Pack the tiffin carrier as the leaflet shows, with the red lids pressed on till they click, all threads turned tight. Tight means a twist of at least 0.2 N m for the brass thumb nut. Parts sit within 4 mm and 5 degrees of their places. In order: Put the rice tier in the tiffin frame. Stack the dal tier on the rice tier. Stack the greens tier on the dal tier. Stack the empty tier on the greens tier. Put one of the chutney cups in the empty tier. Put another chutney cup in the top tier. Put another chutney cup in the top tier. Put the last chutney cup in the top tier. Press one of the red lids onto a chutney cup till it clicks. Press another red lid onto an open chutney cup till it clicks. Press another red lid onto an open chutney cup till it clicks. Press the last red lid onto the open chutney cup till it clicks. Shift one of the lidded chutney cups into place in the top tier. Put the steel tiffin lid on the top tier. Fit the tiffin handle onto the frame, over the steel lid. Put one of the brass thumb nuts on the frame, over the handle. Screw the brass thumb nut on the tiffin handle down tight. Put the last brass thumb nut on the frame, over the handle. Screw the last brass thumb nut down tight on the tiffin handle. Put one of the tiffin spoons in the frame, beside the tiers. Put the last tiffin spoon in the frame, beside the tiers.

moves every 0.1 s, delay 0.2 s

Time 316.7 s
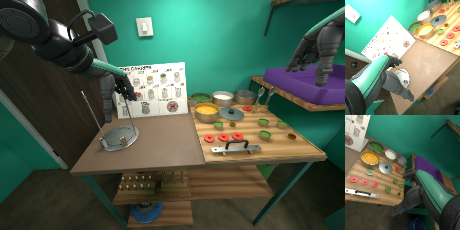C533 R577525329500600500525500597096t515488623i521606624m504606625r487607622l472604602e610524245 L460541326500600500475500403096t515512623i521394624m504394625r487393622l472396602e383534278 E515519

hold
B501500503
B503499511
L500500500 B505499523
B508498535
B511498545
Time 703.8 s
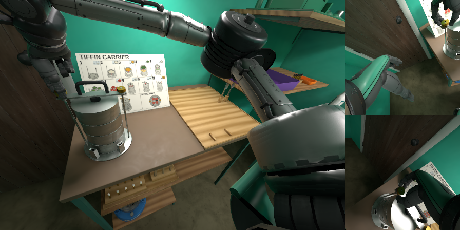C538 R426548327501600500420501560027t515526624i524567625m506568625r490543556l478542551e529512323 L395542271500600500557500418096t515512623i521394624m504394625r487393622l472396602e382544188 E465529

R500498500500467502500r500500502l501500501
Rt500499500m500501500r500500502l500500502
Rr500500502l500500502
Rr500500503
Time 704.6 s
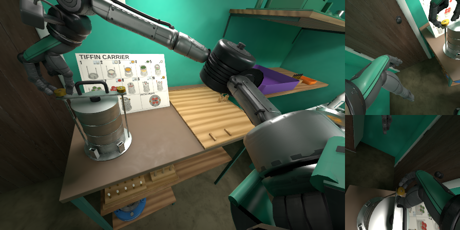C538 R426548328499600500400499495029t515525624i524569625m506569625r490541562l478540556e531522326 L395541271500600500557500418096t515512623i521394624m504394625r487393622l472396602e382544188 E465529

R501499501500505500500t500504500i500495500m500495500
R501499500500508499500t500504500i500495500m500500499
R500500499500520499500t500499500i499499500m500499500
R500500499500538499500t501506499i499496499m500495499r500500499e503478495
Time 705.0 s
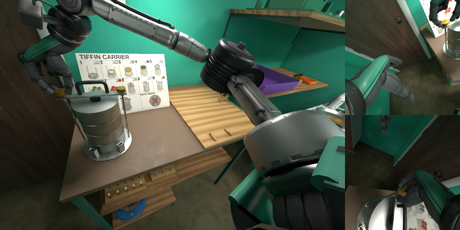C538 R426548328499600500400499499022t515528624i524565626m506566626r490540566l479539559e532521326 L395542271500600500557500418096t515512623i521394624m504394625r487393622l472396602e382544188 E465529

R501500499500550499500t502513496i498494498m499491497r500500497l500500498
R500500499501554499500t502518494i499491497m499489496
R500500500501555500500t501515495r500500497l501500497e472476483
R500500500501556500500t501516495i499490497m500489496r500500497
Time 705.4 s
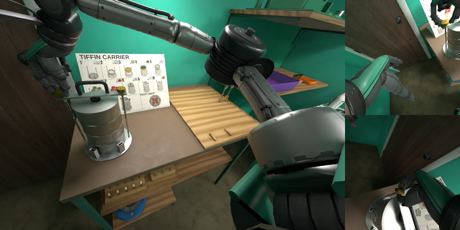C538 R426548328501600499411501546019t515531624i524564626m507566626r490540565l479539559e531514324 L395542271500600500557500418096t515512623i521394624m504394625r487393622l472396602e382544188 E465529

R500500500500556499500l501501498e458484475
R499500500500555499500r500500497l500500498
R499500500500555499500l500500498
R499499500501555499500r500500497l500500498
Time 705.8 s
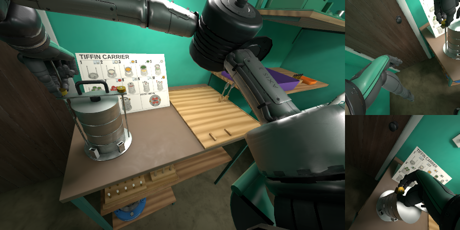C538 R425548328500600499473500596018t516531624i525563625m506565625r490540561l479539556e518505316 L395541271500600500557500418096t515512623i521394624m504394625r487393622l472396602e382544188 E465529

R500499499501542499500
R500500499500521500500r500501498l500501498e481510488
hold
R501499499500500500500
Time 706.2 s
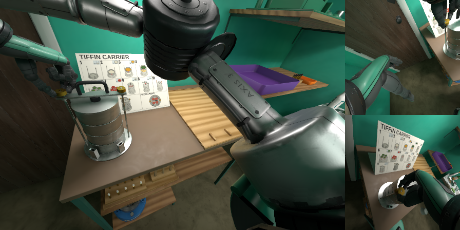C538 R425548328500600500546500589018t515531624i524562625m506565626r490540558l479540553e498508303 L395542271500600500557500418096t515512623i521394624m504394625r487393622l472396602e382544188 E465529

Rr499501499l500501499
R500500499500496500500t501509498i499496499m500495498r500500499
R501500499500491500500t499500500i500499500m500499500r500499500l500500501
R501500500500479500500t500499500i500501500m500501500r500499501l500499501
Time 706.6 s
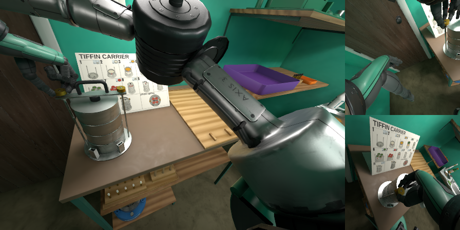C538 R425548327500600500550500586018t515531624i524562625m506565626r490541557l478541552e497509303 L395541270500600500557500418096t515512623i521394624m504394625r487393622l472396602e382544188 E465529

R501500500500461500500t499498500i500501500m500502500r500500501
R501500500499449501500t499498500i500502500m500502500
R502499500499445501500t499498500i500503500m500503500e548501530
R502499500499445501500t499497500
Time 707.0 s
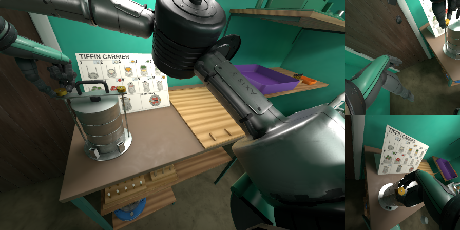C538 R425548328501600500520500598022t515529624i525564626m507566626r490540558l478540552e505507309 L395541270500600500557500418096t515512623i521394624m504394625r487393622l472396602e382544188 E465529

R502499499500445501500t500498500i500503500r500500501e543512523
R501500500500445501500t500498500i499502500r500499504l500500502
R501499501499445501500l501498503
R501499502499445501500r500499503l501499505e518524512
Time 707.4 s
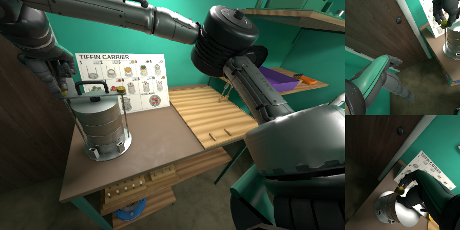C538 R425548327501600500443500582027t514526624i525567626m507569626r490541558l478540552e524510321 L395541271500600500557500418096t515512623i521394624m504394625r487393622l472396602e382544188 E465529

R501499502499445502500r500500502
R500498501499457502500r500500502
R500500501499478501500r500500502l500500502
Rr500500502l500500502
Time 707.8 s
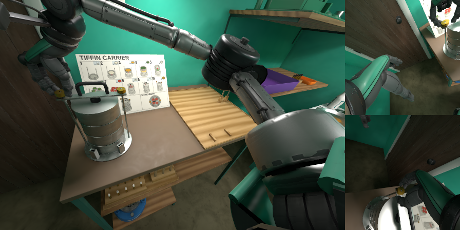C538 R426549328501600501401501514029t514525624i524569626m507569626r490540562l479539557e531521326 L395542271500600500557500418096t515512623i521394624m504394625r487393622l472396602e382545187 E465529

R500500500r500500502
hold
R500500500500501500500t501505500i500494500m500494499r500501502
R499500500500502500500
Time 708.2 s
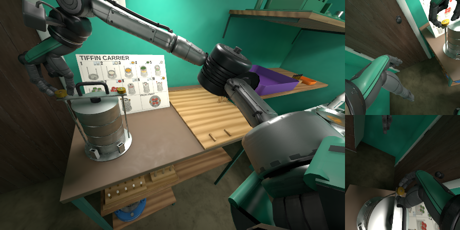C538 R426549328500600500400500495029t514525624i524569626m507569626r491540565l479539559e530524327 L395542271500600500557500418096t515512623i521394624m504394625r487393622l472396602e382545188 E465529

R499500500500505500500i500494500m500494500
R500500500500508500500t500501500i500500499m499500500
R501500499500520500500t501506499i499496499m500498499r500500499
R501500499500538499500t502514496i499493498m500495497r500500497l500500497e503480496
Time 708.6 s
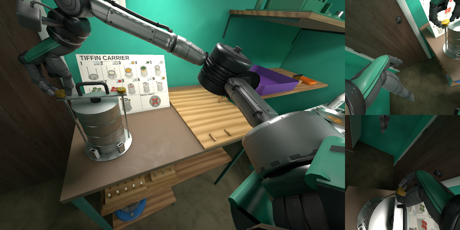C538 R425549328500600500400500502021t515528625i524564626m506565626r491541566l479539559e531523326 L395542271500600500557500418096t515512623i521394624m504394625r487393622l472396602e382545188 E465529

R500500499500551499500t502519494i498490497m500491496l501500497
R499500499500555499500t502517494r499500497e484472487
R499500499500555500500t503517495i498489497m499490497r499500497l501501498
R499500500501555499500m499491497l500500498
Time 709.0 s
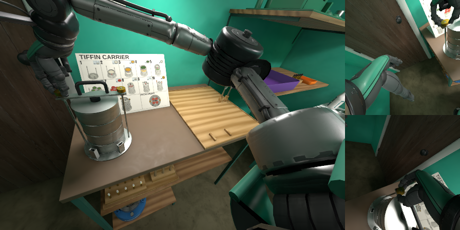C538 R425548328500600499422501563019t514530624i524564625m507565625r490540563l479539557e529513323 L395541271500600500557500418096t515512623i521394624m504394625r487393622l472396602e382544188 E465529

R499500500501555499500r500500497l500500498e457485476
R499500500500556499500t503518494r500500497l500500498
R499500500500556499500
R499500500500555499500i499491497r500501497l500501498e450505466
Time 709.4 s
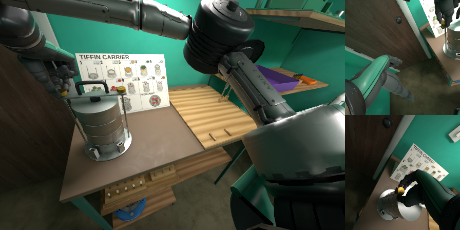C538 R425549328499600500493500600019t514529624i524563625m506563625r490540560l479540554e512507314 L395542271500600500557500418096t515512623i521394624m504394625r487393622l472396602e382544188 E465529

R499500499500543499500
R500500499500521499500
Rr500501498l500501498
Rt504515496i498493498m500493498
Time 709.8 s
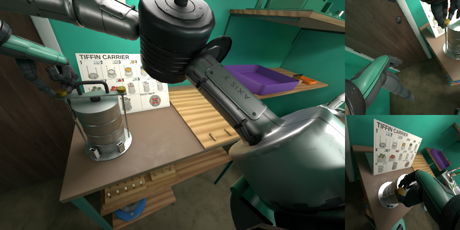C538 R425548328500600500550500587018t514530624i524563625m506564625r490541558l478541552e497509303 L395542271500600500557500418096t515512623i521394624m504394625r487393622l472396602e382544188 E465529

Rt503513496i498494498m500495498r500501499
R500500499500497500500t501506498i499497499m500497499
R500500499500492500500t499500500i501499500m500500499r500499501l500499501
R500500500499479501500t499499500i501500500m500501500r500499501
